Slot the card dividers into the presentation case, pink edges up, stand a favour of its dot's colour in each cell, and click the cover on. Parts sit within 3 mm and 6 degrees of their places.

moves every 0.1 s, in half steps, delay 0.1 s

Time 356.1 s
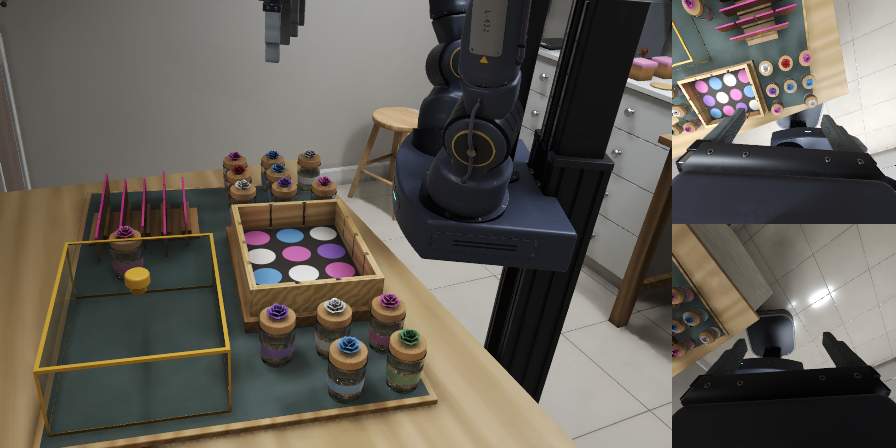C529 R483573586500600500506500600110e555507616 L480563497500600500506500600110e552506466

hold
hold
L491504495500506500460
L477512490500514500460
L455524481500524500460
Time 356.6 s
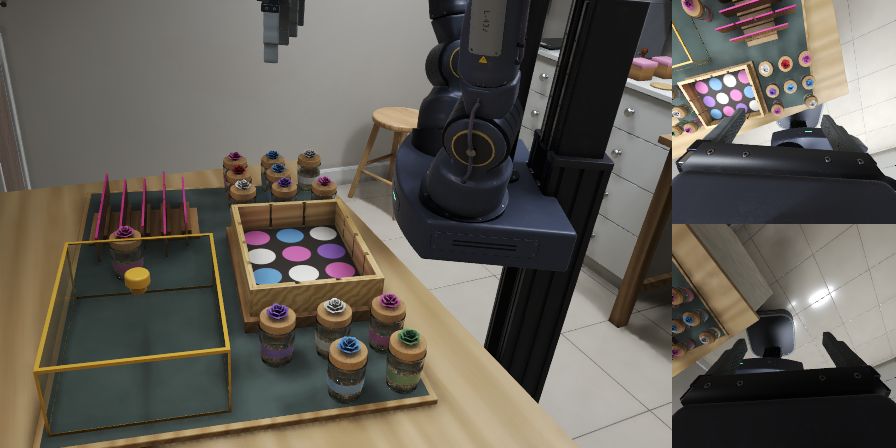C529 R483573586500600500506500600110e555507616 L479564497500600500508500600110e551506466

L439534474500534500460
L431540472501540501460
L429542470500540503460
L429542468499540501460
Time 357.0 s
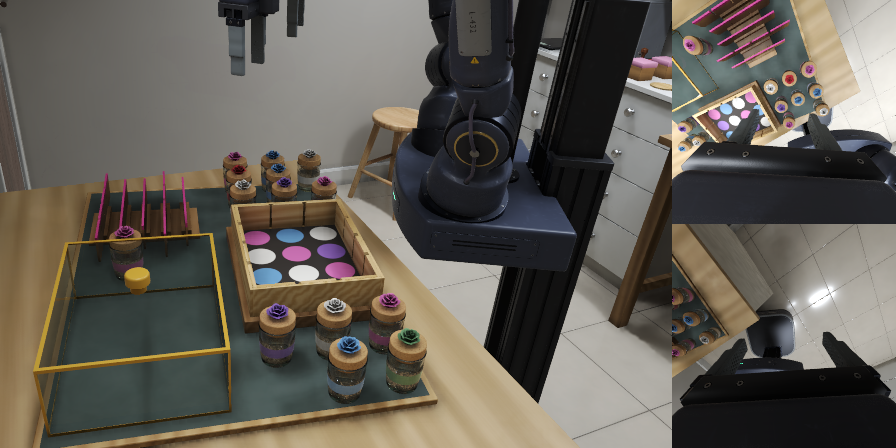C529 R482573586500600500506500600110e555507616 L467570492501600500530499595070e542507468

L431542469499540501460
L429542470501540501464
L431542472500540500500
L429544470499540501500
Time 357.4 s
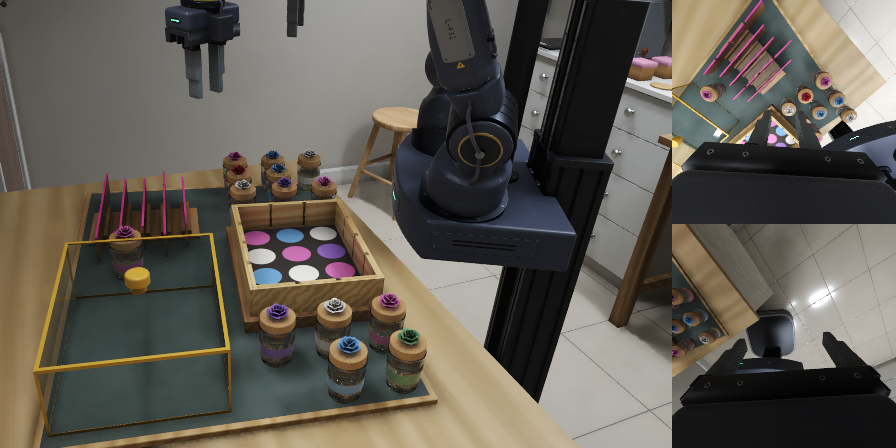C529 R482573586500600500506500600110e555507616 L452580486500600500557499582028e528512470

L429546470500540503500
L428548469500540503500
L429548470499540501500
L429552470500540500500
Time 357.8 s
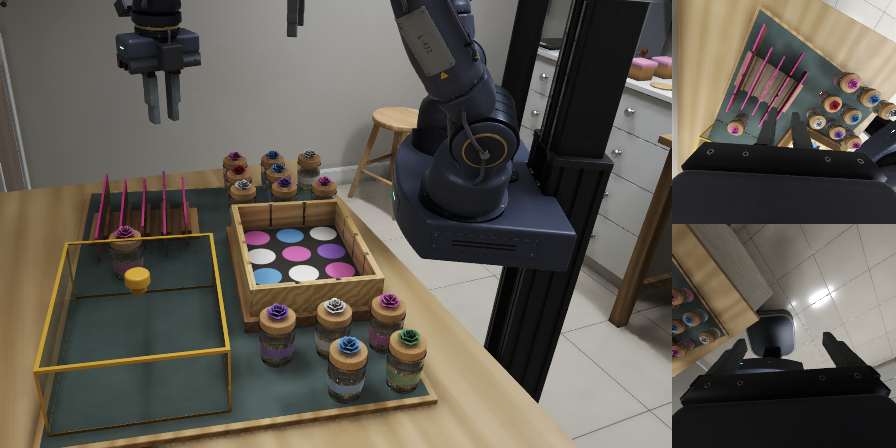C529 R482573586500600500506500600110e555507616 L436590479500600500578500563020e514522470

L429554470500540500500
L431560469499540501500
L435564473500538503500
L457570482500526503500
